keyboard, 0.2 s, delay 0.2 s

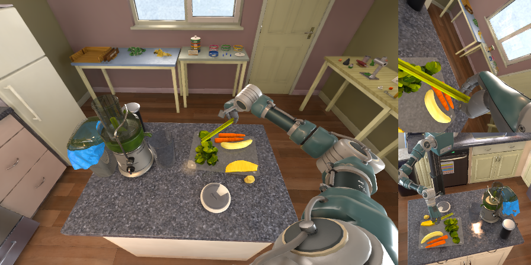R 161 503 590, 25 96 12, -43 0 90, 15, tips 15 31 124, 24 61 125, 7 62 125, -10 42 56, -22 41 51. Base. Head -28 45. Camera 725, 0 71 71, 100 0 0

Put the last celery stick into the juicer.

> a35 r33 w7 i3 q4 l4 x15
